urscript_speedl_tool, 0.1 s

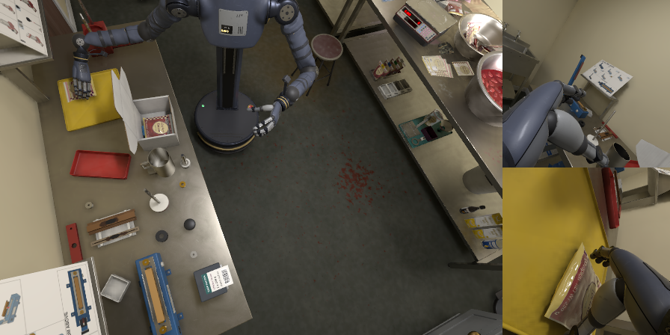R -741 1192 827, -49 84 -24, 40 -3 -92, 96, tips 15 -24 117, 21 117 117, 4 117 118, -13 118 115, -28 114 95. L 108 893 524, -96 17 -24, -18 29 94, 96, tips 15 12 123, 21 -106 124, 4 -106 125, -13 -107 122, -28 -104 102. Base. Camera 2062, 11 94 33, 99 -11 0

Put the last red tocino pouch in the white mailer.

speedl(in_tool([0.013, -0.005, 0.023, 0.00, 0.00, 0.00]), a=5) # right
rq_move(0) # right
set_thumb([0.000, 0.000, 0.000]) # right
set_index([0.000, 0.000, 0.000]) # right
set_middle([0.000, 0.000, 0.000]) # right
set_ring([0.000, 0.000, 0.000]) # right
set_little([0.000, 0.000, 0.000]) # right
speedl(in_tool([0.000, 0.000, 0.000, 0.00, 0.00, 0.00]), a=5) # left
rq_move(0) # left
set_thumb([0.000, 0.000, 0.000]) # left
set_index([0.000, 0.000, 0.000]) # left
set_middle([0.000, 0.000, 0.000]) # left
set_ring([0.000, 0.000, 0.000]) # left
set_little([0.000, 0.000, 0.000]) # left
set_base([0.000, 0.000, 0.00])
